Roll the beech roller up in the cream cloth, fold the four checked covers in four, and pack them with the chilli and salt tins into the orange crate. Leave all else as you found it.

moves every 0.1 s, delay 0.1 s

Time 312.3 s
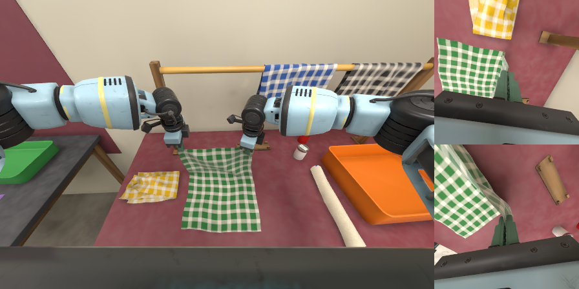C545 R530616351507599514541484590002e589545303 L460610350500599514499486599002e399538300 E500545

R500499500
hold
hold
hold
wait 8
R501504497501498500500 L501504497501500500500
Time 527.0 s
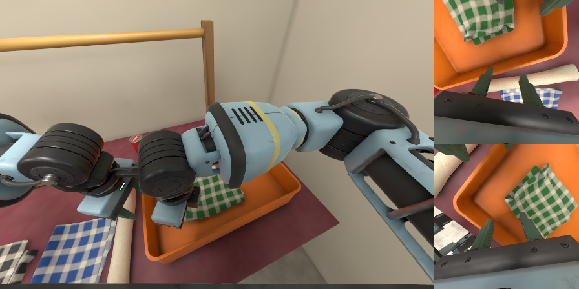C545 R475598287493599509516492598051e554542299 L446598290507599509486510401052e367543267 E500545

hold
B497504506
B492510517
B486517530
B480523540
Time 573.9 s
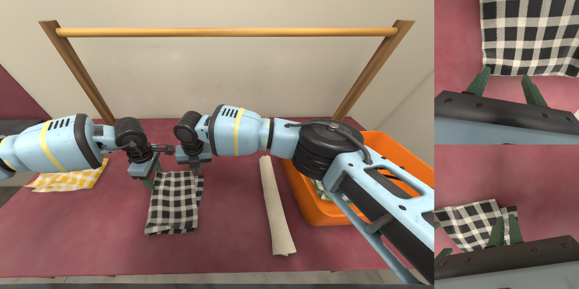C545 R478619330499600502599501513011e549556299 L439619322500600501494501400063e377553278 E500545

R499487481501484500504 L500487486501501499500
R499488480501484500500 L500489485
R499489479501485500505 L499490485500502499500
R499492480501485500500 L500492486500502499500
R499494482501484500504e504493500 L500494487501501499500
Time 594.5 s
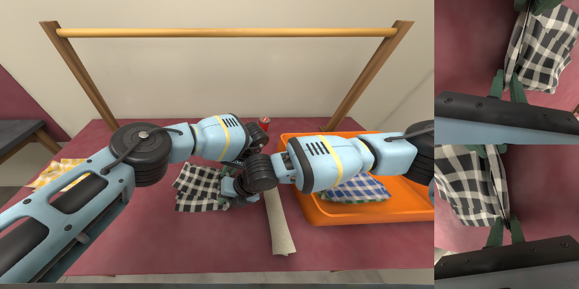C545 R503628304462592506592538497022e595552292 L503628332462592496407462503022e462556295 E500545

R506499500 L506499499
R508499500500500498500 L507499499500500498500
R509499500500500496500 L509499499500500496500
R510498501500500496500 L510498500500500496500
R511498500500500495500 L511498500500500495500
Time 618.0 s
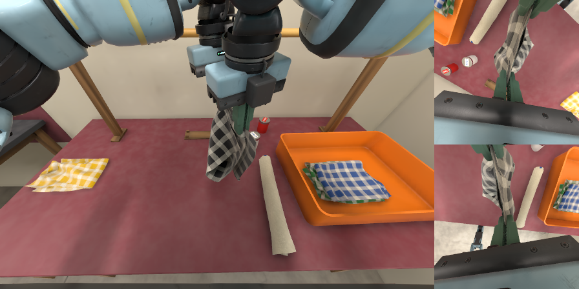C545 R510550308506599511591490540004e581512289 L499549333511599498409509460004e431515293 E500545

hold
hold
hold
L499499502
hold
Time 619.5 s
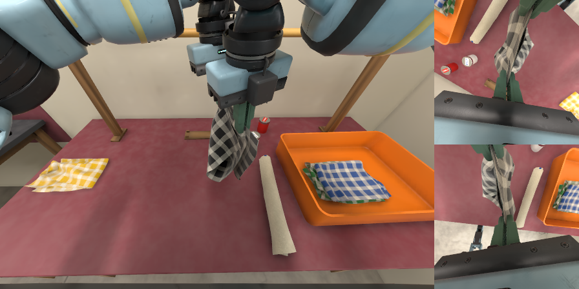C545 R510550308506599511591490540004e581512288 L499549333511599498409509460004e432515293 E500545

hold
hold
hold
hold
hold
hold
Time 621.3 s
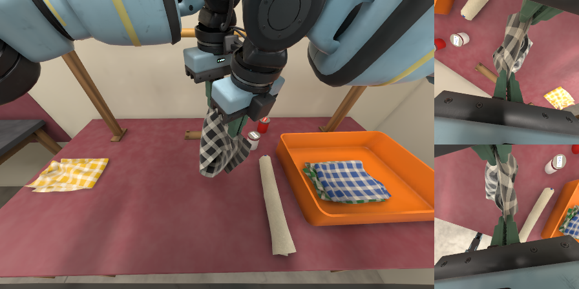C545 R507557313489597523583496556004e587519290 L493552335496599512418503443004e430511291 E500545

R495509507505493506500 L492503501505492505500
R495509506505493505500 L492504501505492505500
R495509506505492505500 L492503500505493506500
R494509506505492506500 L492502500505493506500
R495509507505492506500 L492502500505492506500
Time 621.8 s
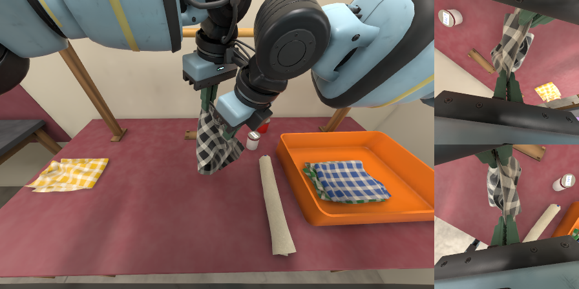C545 R504562317474592530573498568004e593527290 L488553335482596520427501432004e430508290 E500545

R495509506505492506500 L492503501505492506500
R495508506505492506500e510510498 L493503501505492506500
R495509506505492506500 L492502500505493506500
R495509506505492506500 L492502500505493506500
R495509506505493506500 L492503500505492505500
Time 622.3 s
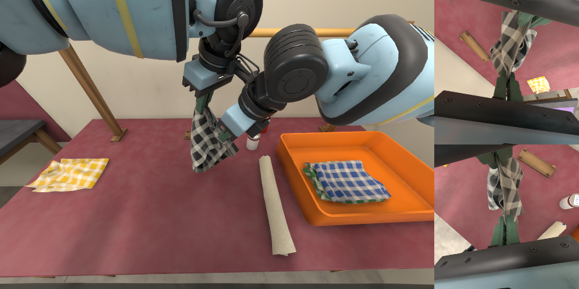C545 R501567321461586533564499577004e597533289 L485555335470592525436500423004e432506289 E500545

R495508506505493506500 L492503500505492505500
R495508505505492505500 L492502500505492506500
R495508505505492505500 L492502500505492506500
R495508505505493506500 L493502500505493505500
R496507504504494505500 L494501500504495504500
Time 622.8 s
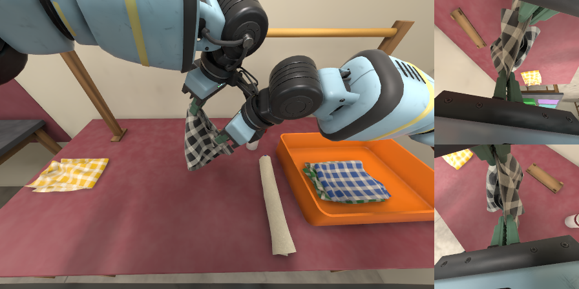C545 R498572324448578535552497585004e601541288 L480556335457586528448502414004e434505288 E500545

R497504503503496503500 L495501500502496503500
L497500500501497502500
R500501501
hold
hold
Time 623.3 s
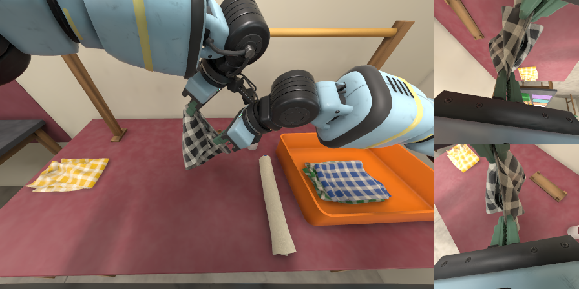C545 R497574325443574535547495588004e603544288 L478556335451582529454503411004e436505288 E500545

hold
R500500500500499500500
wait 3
L500500500
hold
hold
R499500499500501500500 L500500500500501500500
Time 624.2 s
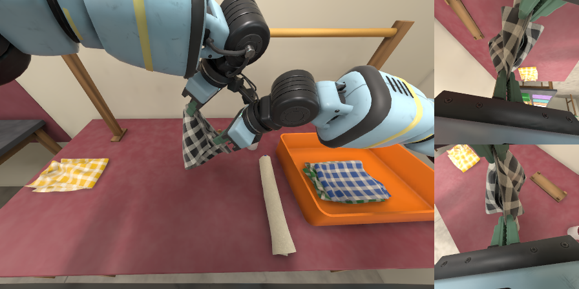C545 R497574325442574534547495588004e603544288 L478556335451582529454503411004e436505288 E500545

R498500497498503499500 L499501500499503499500
R496500494496505498500 L496502500497505498500
R493499492495508497500 L494504500494507496500
R491499490494510495500 L492505501493510496500
R490499489493510495500 L492505501493511495500
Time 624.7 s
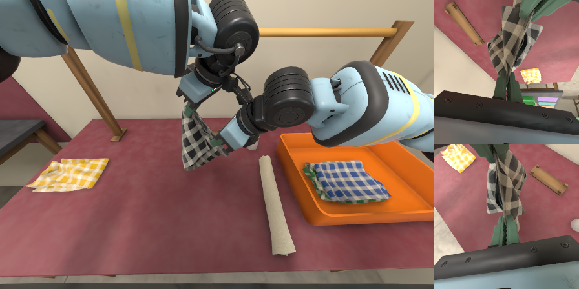C545 R494573322450579535557499582004e597541290 L476558335458586528444499417004e430506288 E500545

R489499489492511495500 L492505500492511495500
R489499490492511495500e477484508 L492505501492511496500
R488500490492511496500 L492506501493511496500
R487501491492511496500 L492506500493511495500
R486500492492511495500 L492505501493511495500
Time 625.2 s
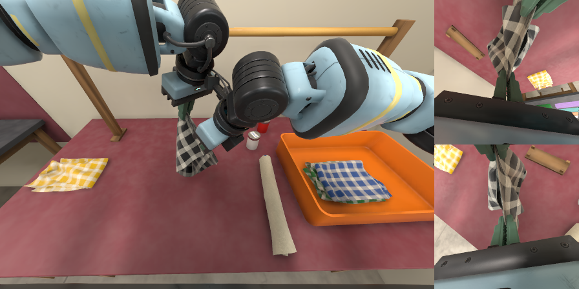C545 R489572317462586533571505570004e587535294 L472560335470592524429495430004e421509289 E500545

R486501493493511495500 L491506501492511496500e484506500
R486501494493511496500 L490507501492511496500e485505499
R484501494492511498500 L490507501493511498500e487507500
R481502494492512500500 L489507501493511500500e490508501
R477500496493512501500 L487505502492512501500
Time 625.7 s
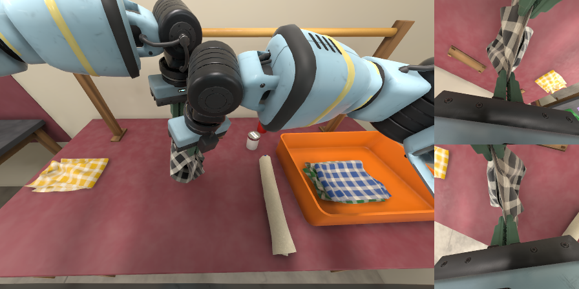C545 R480573314473593527584509553004e573531297 L467565336480597516416491447004e413513289 E500545

R475501496492512501500 L485507502492512502500
R472502496492512502500 L484507502493512502500
R470502497493512502500 L485507502493512501500
R470502497493511502500 L485507502493512501500
R471502497493511503500 L485508501492512502500
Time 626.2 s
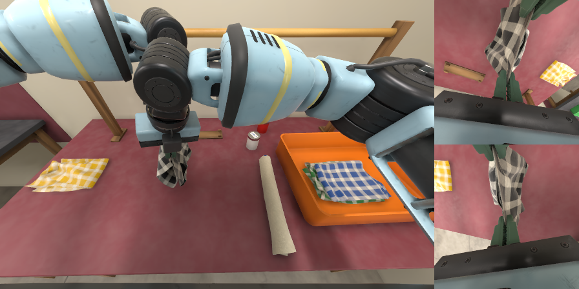C545 R466574312476595519594517531004e557531298 L459568337480598506407483469004e408517290 E500545

R473503497493512503500 L487508501492512502500
R476503497493512502500 L489508502493511502500
R480503498492512502500e479502497 L490510502493511502500
R484504498492511502500e486502497 L492511501493512502500e502506503
R490506497494509503500 L495511501494510503500
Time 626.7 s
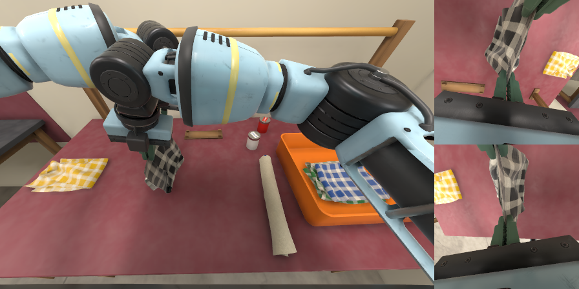C545 R453574310476597511597523506004e543531296 L453573337477597497403477493004e406520290 E500545

R495507497496507504500 L499511501496507503500
R501516498497504505500 L502519500498504504500
R505520498498501506500 L506520501500502505500
R510523498499499505500 L511521501501501505500
R515522498499499504500 L516521500501500504500
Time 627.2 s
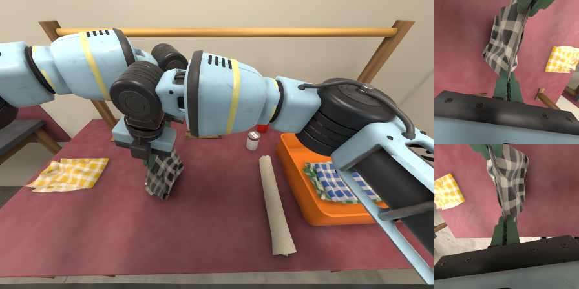C545 R453583310469595508595531497004e546539298 L454583337469595494405469504004e411525293 E500545

R520521498500500504500 L521520500501499503500
R524521498500500503500 L525520500501500502500
R526521497499499502500e531512502 L527521499501500502500
R526522497e529511501 L527521499
R526523498500499501500e530513499 L526522500
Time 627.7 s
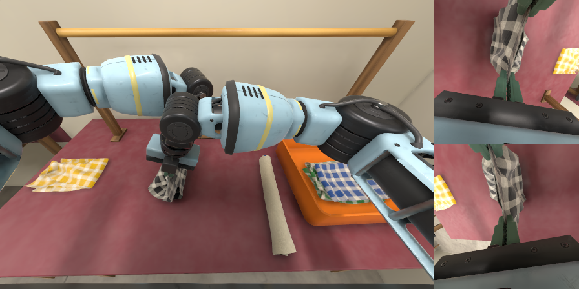C545 R464593310465593508594535497004e558545300 L465593337465593494406465503004e420530297 E500545

R526524498500500501500e529514498 L526523500500500501500
R524523498500500502500 L526522500
R524525497 L525524499
R524523498500499501500 L524523499501500501500
R523524498 L524524499
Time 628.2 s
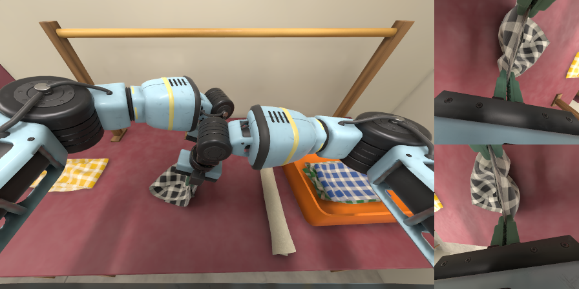C545 R478607310464593509593537496004e575554298 L479607336463593494407463504004e436539299 E500545

R523525498499499501500 L524524499
R522525498 L522524499
R520523498500500502500e522511493 L520523499500500501500
R519521498 L519521499
R518519498 L518518499
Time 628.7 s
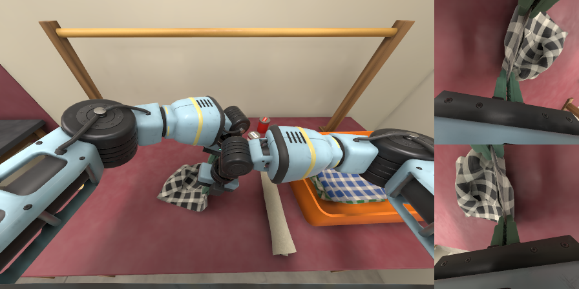C545 R488619309462592509592538496004e584559295 L489618336462592494408462503004e447547299 E500545

R517517499 L517516500
R515516499 L515515500
R513514499 L513513500
R510510499 L510510500
R507506499 L507506500
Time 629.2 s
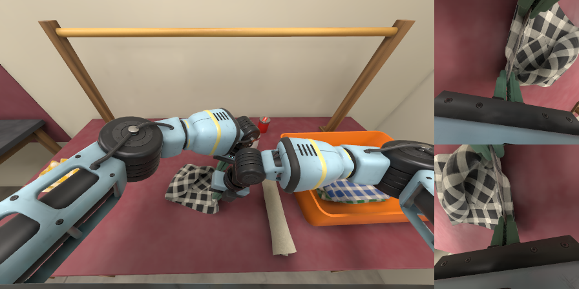C545 R497627309462592509592538497004e592564292 L498626335462592494408462503004e458554296 E500545

R503503499 L503503500
hold
hold
hold
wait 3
Le498506500
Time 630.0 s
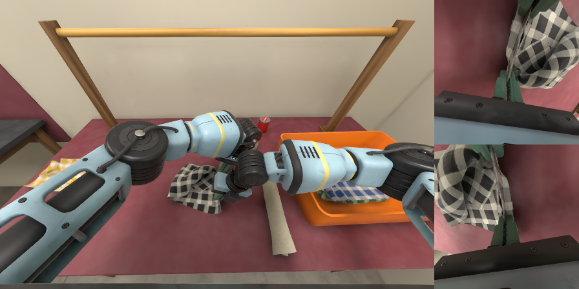C545 R498628309462592509592538497004e593565291 L499628335462592494408462503004e460556295 E500545

R500500500500499500522 L501500501500500500522e496510498
R500501500 L501501501e498508498
R501502500 L502502500
R504501500 L504501499
R506501500 L506501499
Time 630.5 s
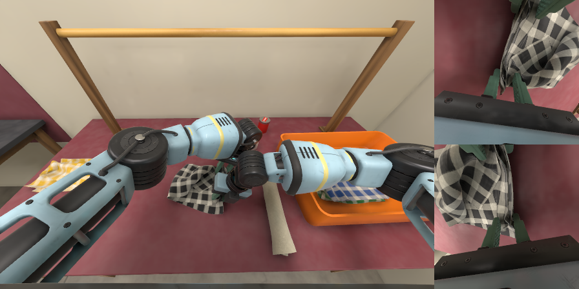C545 R498629309462592508592538497026e594565291 L499628336462592494408462503026e460559295 E500545

R508501500500501499500 L508501499500500499500
R510500500500501497500 L510501500500500497500
R511499500500500496500 L511500500500500495500
R512500500499500495500 L512500499500500495500
R513500500499500495500 L513500499500500495500
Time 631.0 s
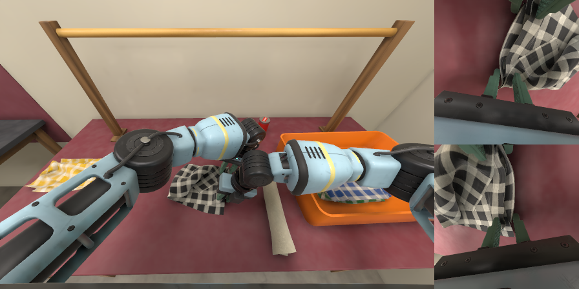C545 R503629308466594508594534497026e596564290 L504628335466594494406466503026e462560294 E500545

R514500500500500495500 L514499499500500495500
R514499500500500495500e504491500 L514498500500500495500
R514497500500500495500 L514497500500500495500
R512493500500500495500 L512493500500500495500
R510488499500500494500 L510487500500500494500
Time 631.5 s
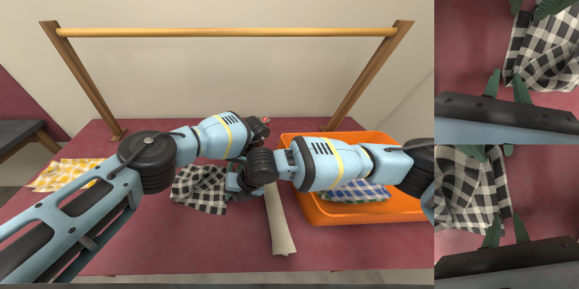C545 R511627308476597508597524496026e599559289 L512627335476597494403476504026e465559293 E500545

R507479500500500493500 L506479500500500493500
R504471500500500492500 L503471500500500493500
R501473500499498494500 L496469503500499495500
R501480499498495496504 L489472505501498497503e477488506
R503483500498492496500 L480471507503496497500
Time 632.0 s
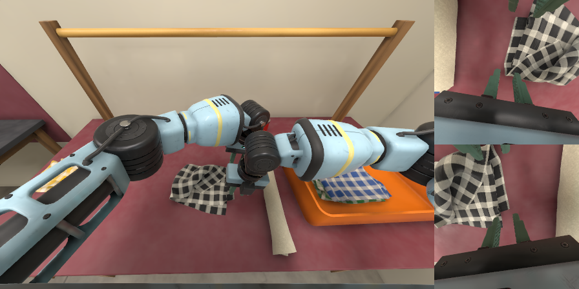C545 R513615308486599506599514499029e596551291 L512613336486599495401486502029e455552297 E500545

R503481501498489495500 L473467509504495497500
R502483500498487496500 L468472509503495497500
R502486501499487498503e497488501 L466483507502495496503
R503490501501486499500 L465492505501495496500
R502491502502484500500 L465495504500495496500
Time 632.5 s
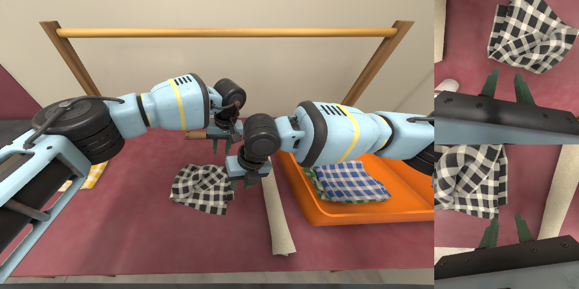C545 R515607308491600502597508522033e595545292 L495601340493600500401493492032e433546300 E500545

R501492502502483501500 L465497504500495496500
R502493502502484501503 L463498504499495496503
R502494502502484501500 L462498503499495496500
R501494502502484501500 L462498503499495496500
R501495502502484501500 L462498503500495496500
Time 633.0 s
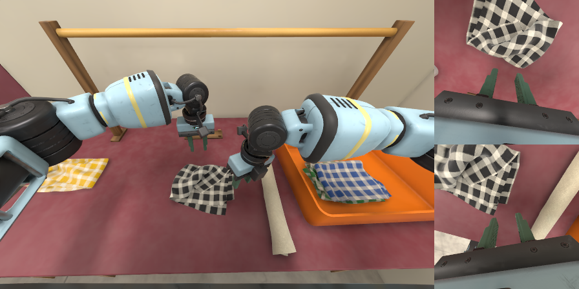C545 R516603309489599502587509549036e596544291 L477600341500600499401500484035e416546298 E500545

R502495502502484501500 L461499503500495496503
R502496502502484501500 L460499503499495496500
R502497502502484501504 L459499503499495496500
R502498502502483501500e504498498 L458499503500495496500
R502498502502484501500 L457499503500495496500
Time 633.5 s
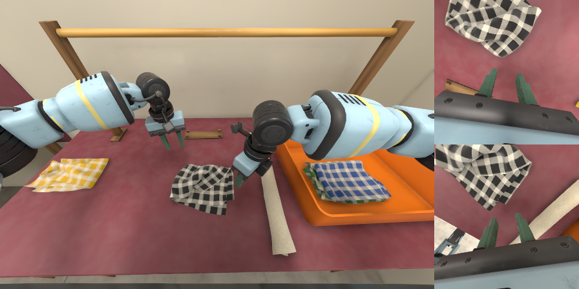C545 R517601310487599502568508573040e598544290 L455599343508600499404508475038e397548292 E500545

R501499502501487501500 L463499502499496497500
R501500501501490501500 L473500501499497498503e483498489
R501500501501494500500 L485500501500498499500
hold
hold
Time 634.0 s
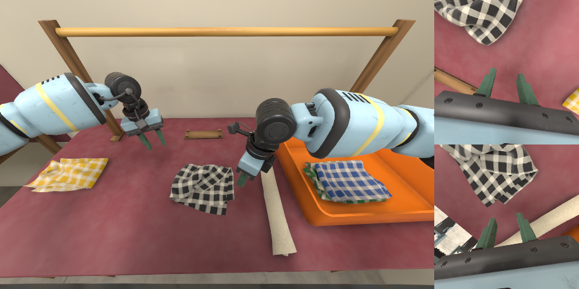C545 R517600311485599502552507585040e600544289 L441598343513599499406512469041e385547284 E500545

hold
L500501500
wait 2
R495503501500502500497 L503503499500496500495
R488507503500503499490 L506507498499492500489
R481511505499505497500 L510511496499489501500
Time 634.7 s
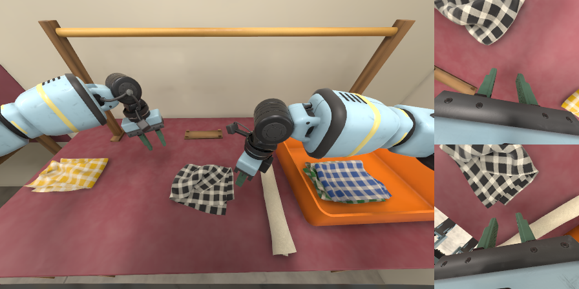C545 R516601311485599502554506584030e599544290 L442599343513599500407512465032e385548285 E500545

R477514506499506497494 L512513495499487502493
R476515506499506497500e472502511 L513514495498485502500
R476515506500506497493 L514515495498484501494
R475514507500507497500 L513515495499485501500
R475515506499507497494 L512515494499485502493
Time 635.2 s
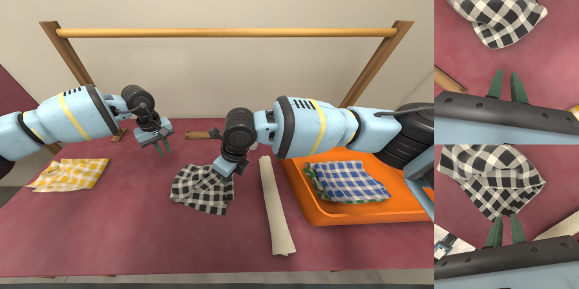C545 R503609314491600502563504577017e584546296 L448607341511599500419508442017e388550286 E500545

R475514506500506497500 L513514495499485502500
R476514506500506497496 L514514495498485502497
R476514506500507498500 L513514495498485501500
R477514506500507498495 L512514495499485501495
R481512505500505498500 L510512496499488501500
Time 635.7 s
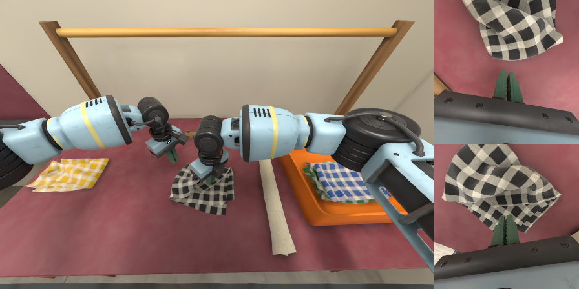C545 R490617318497600501573502569000e567551299 L455615338508600499439504421000e392554289 E500545

R487507503500503498500 L508508497499492501500
R493503502
Re497497500 L501500499500499500500
R500500500
hold
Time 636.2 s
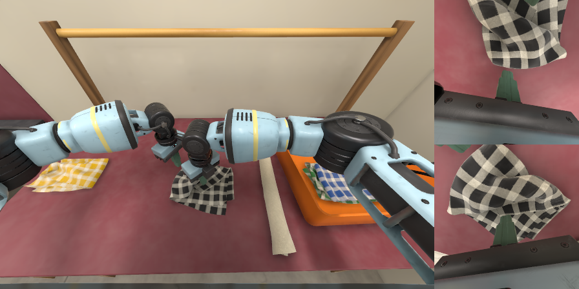C545 R485620319499600501575500566000e559553300 L458618337506600499447503415000e395555290 E500545

R500501500 L500501501
R499505499 L503505501499504500500
R497509498 L507511500498508499500
R496513498501500501500 L510515500497511499500
R496515498 L511517499496514498500
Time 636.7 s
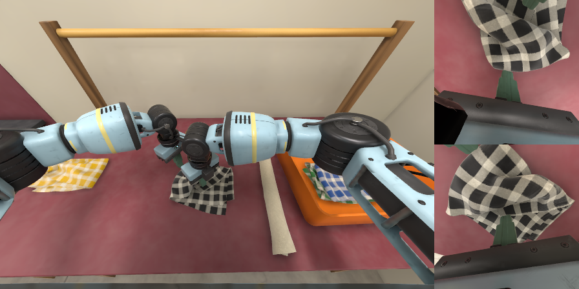C545 R484622319499600501575500566000e558554300 L460621337507600497441502419000e396557291 E500545

R497515498 L509517499496513499500
R497512499 L506515499498509499500
R498510499 L503512499499505499500
R499508499 L501509499
R500506499 L501507499
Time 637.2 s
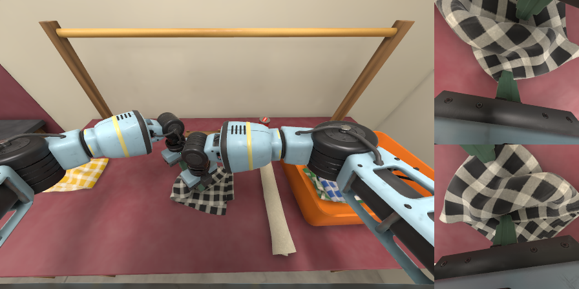C545 R483630318498600502575500566000e557558299 L463629337508599491428499431000e402562292 E500545

R500505500 L501507499
R500503500500500501500 L500505500
R500502500
hold
hold
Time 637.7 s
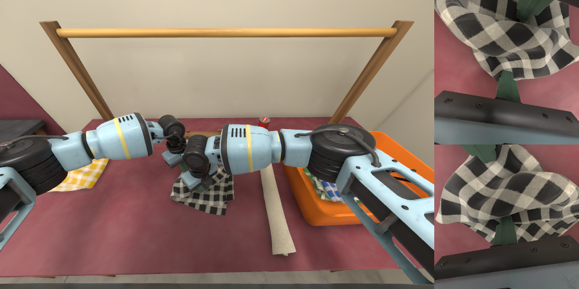C545 R483631318498600502575501566000e557559299 L463630337508599491428500431000e402563292 E500545

hold
R501501499500499500500
R503501497500497500500
R505501495500495500500
R506501494500493500500 L500503500
R507501493500493499500
R508502494500493499500e508496500
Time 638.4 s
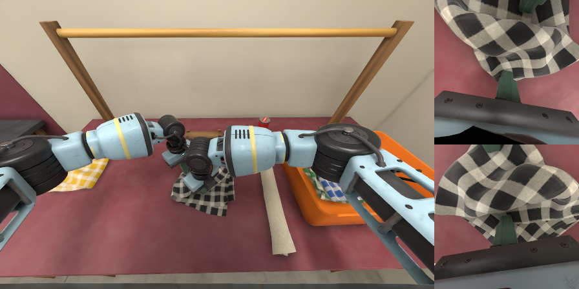C545 R485631315498600502569500572000e560559299 L463630337508599491428500431000e402563292 E500545

R508502494500493500500e507495501
R508501494500493500500e509498500
R509501494500493500500e508500500
R509502494500493500500
R508502494499493499500
